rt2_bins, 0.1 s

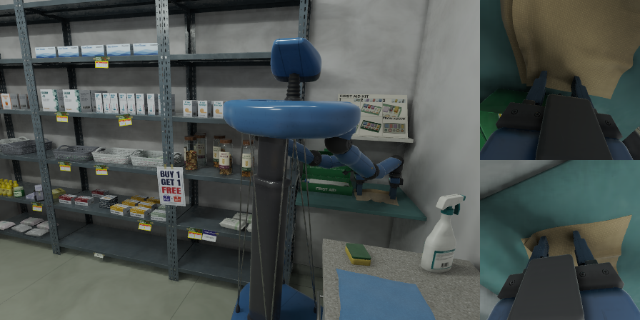R 706 -338 14, 1 -3 -100, -95 -32 0, 50. L 626 -162 14, 4 -8 -100, -89 -45 0, 50. Base. Camera -1097 -694 594, 72 66 -23, 68 -74 2

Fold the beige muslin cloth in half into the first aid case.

0 129 128 127 128 128 128 120 128 128 127 128 128 128 119 128 128 128
